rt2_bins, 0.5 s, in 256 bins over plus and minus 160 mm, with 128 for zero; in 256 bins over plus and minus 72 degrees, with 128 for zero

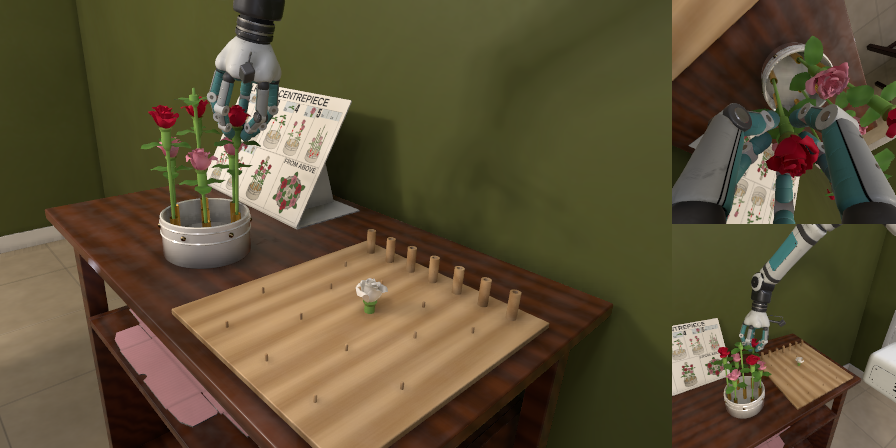R 588 280 247, -8 22 -97, -1 97 23, 28, tips 0 -21 147, 21 -7 147, 13 18 147, -13 18 147, -21 -6 147. Base. Camera 135 -471 418, 63 69 -37, 75 -66 3

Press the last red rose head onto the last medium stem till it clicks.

0 126 131 128 128 127 128 255 128 131 125 122 129 122 124 122 122 132 122 123 134 130 122 128 128 128
